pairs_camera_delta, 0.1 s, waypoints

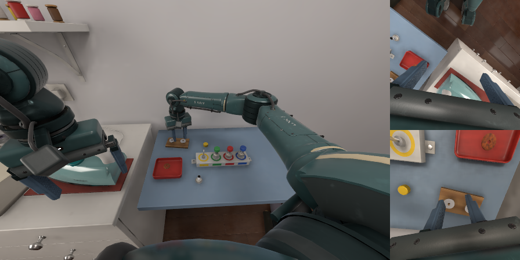R -75 37 640, 0 80 60, -93 23 -30, 42. L -215 101 270, 0 79 61, -88 29 -38, 110. Base. Camera 491, 0 -80 -61

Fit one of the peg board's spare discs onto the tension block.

R: position x=+12 y=+0 z=+36 rotation rx=+0.2 ry=+0.5 rz=+0.3 | L: position x=+1 y=+0 z=+0 | base forward=+0 left=+0 turn_left=+0.0
